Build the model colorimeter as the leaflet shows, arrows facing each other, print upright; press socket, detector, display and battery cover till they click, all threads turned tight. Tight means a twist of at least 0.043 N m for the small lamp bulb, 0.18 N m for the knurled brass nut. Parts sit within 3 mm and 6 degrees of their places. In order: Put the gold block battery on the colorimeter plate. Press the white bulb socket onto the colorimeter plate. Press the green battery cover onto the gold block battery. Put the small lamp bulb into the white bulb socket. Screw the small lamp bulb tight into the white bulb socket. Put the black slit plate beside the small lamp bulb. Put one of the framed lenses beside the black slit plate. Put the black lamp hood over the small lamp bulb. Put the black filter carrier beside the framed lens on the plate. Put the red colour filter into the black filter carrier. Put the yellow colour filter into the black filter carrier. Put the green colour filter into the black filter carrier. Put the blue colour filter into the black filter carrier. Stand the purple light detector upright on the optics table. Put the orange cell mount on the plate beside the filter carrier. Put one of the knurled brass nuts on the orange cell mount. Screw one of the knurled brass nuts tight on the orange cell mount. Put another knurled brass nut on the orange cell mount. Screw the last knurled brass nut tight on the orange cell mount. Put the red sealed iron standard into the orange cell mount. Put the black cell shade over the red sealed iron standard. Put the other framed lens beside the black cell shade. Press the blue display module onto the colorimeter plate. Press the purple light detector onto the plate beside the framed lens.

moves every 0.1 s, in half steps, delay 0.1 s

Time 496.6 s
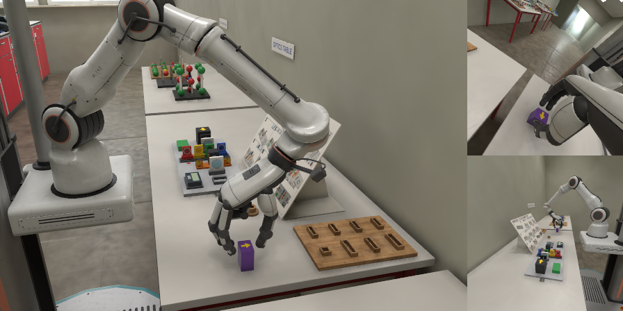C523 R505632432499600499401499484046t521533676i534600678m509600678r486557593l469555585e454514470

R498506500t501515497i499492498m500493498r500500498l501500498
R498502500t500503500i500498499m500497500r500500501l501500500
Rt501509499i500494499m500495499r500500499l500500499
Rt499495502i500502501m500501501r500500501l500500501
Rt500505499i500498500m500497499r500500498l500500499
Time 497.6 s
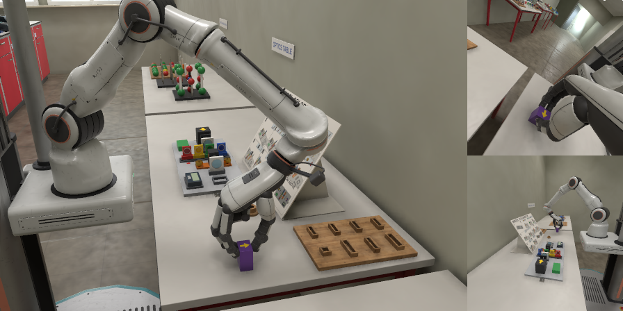C523 R505634432500600499401500484024t522546675i533591677m509591677r486557588l470557579e454514469

R498484500r500501496l500501497
R498476502r500501496l500501497
R498476502
R498482500r500501497l500501497
hold
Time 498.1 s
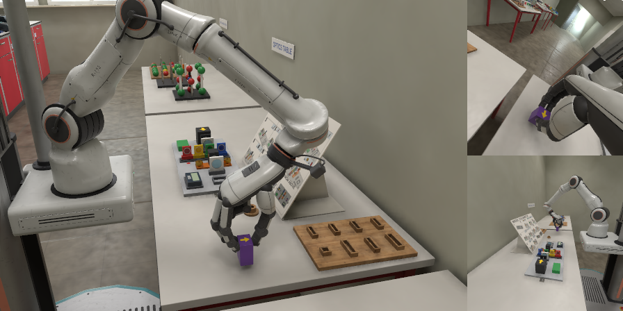C523 R505629432500600499401500484024t522546675i534591677m509591677r486558582l469559574e452513470

Rr499502498l500501498
hold
R498498504500498500500
R494490524500488500500
R490482550500478500500
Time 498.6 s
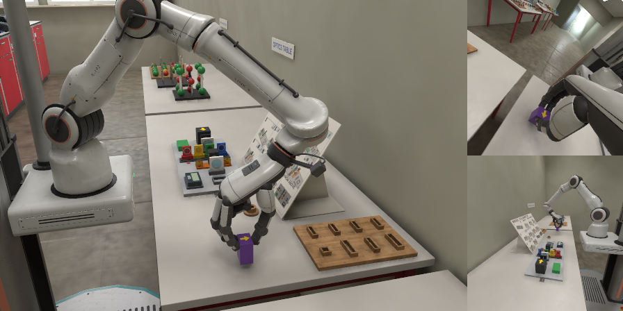C523 R505629432500600500402500482024t522546675i534591677m509591677r485560580l469560572e452513470

R486480580500466500500
R481484598500456502500
R479488606498450502500
R479490604500450500500
R479492606500450500500
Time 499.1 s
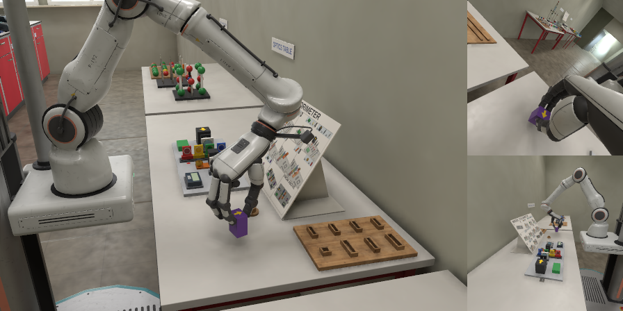C523 R500625459500600499418499443024t522546675i534591677m509591677r485560580l469560572e440502486

R479492604500452502500
R479494606502452502500
R481496604502452502500
R479498604502452502500
R479498606502452500500
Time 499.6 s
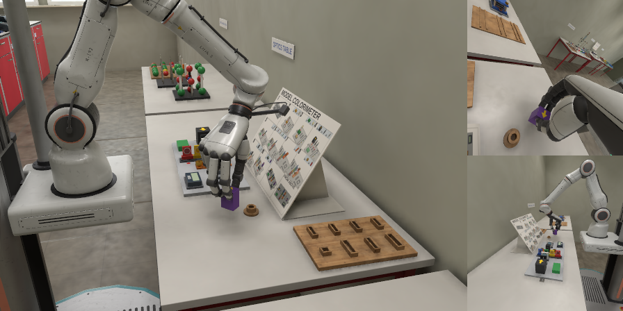C523 R496624484500600498448498414024t522546675i534591677m509591677r485560580l469560572e431498496

R479498604502452500500
R481498604502450500500
R481500604502452500500
R479502604502452502500
R481502598502454502500
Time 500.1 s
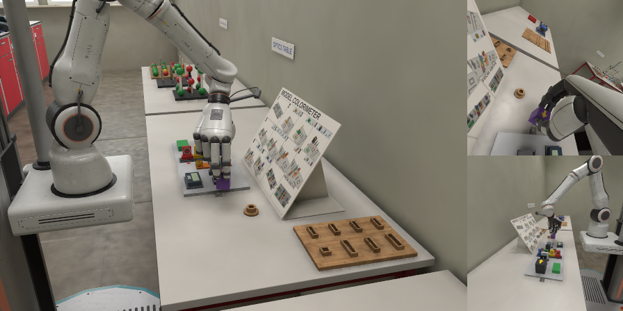C523 R490625516501600497497497400024t522546675i534590677m509591677r485560580l469560572e421495506

R483504590502458500500
R488506568504468500500
R492508544504478500500
R498504520
R500500504502496500500
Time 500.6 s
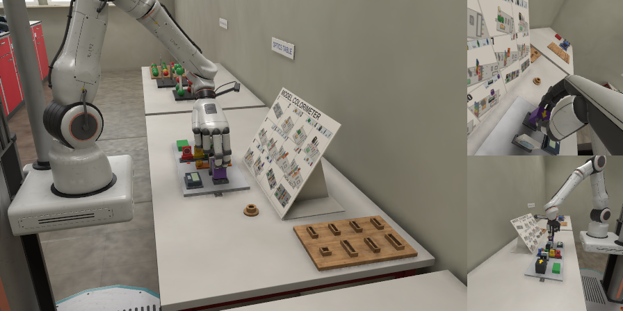C523 R487626532502600497523497403024t522546675i534590677m509591677r485560580l469560572e418496510

hold
hold
R500498498
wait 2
R500500496
hold
